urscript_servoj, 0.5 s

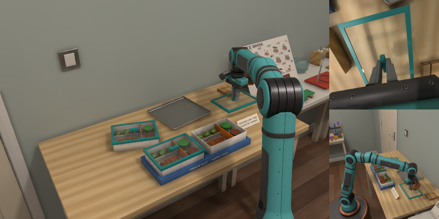R joints 32 12 90 0 78 59, 676 -380 74, 0 0 -100, 100 -1 0, 11. Base. Camera -297 609 812, 74 -43 -51, -52 -85 -4
servoj([0.5529, 0.2167, 1.5623, -0.0006, 1.3529, 1.0303])
rq_move(229)
set_base([0.000, 0.000, 0.0000])

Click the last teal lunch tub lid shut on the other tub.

servoj([0.4448, -0.0228, 1.7547, -0.0005, 1.4027, 1.1389])
rq_move(255)
